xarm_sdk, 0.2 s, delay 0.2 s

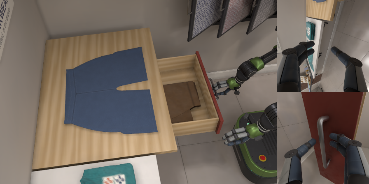R 467 -140 62, 87 2 -49, 49 0 87, 35, tips 0 -27 145, 12 26 146, -12 25 146. L 578 319 318, 87 5 -49, -49 -8 -87, 44, tips 0 31 146, 12 -30 147, -12 -30 147. Base. Camera 979 869 1453, -3 -61 -79, -99 11 -5
right.set_servo_cartesian([466.7, -139.7, 61.7, 119.4, -0.7, 91.0])
right.set_gripper_position(238)
right.move_thumb(0.0, -27.0, 145.1)
right.move_index(11.5, 25.6, 146.4)
right.move_middle(-11.5, 25.3, 146.4)
left.set_servo_cartesian([578.1, 319.2, 318.0, -119.6, -2.7, -85.1])
left.set_gripper_position(297)
left.move_thumb(0.0, 31.0, 145.8)
left.move_index(11.5, -30.2, 146.7)
left.move_middle(-11.5, -30.2, 146.7)
base.move(0.0, 0.0, 0.0)

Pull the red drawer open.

right.set_servo_cartesian([466.3, -141.3, 58.1, 119.1, 0.1, 90.6])
right.set_gripper_position(149)
right.move_thumb(0.0, -20.4, 145.1)
right.move_index(11.5, 19.0, 146.4)
right.move_middle(-11.5, 17.3, 146.4)
left.set_servo_cartesian([578.1, 319.2, 317.9, -119.6, -2.6, -85.1])
left.move_thumb(0.0, 31.3, 145.8)
left.move_index(11.5, -30.1, 146.9)
left.move_middle(-11.5, -30.1, 146.9)
base.move(0.0, 0.1, 0.0)
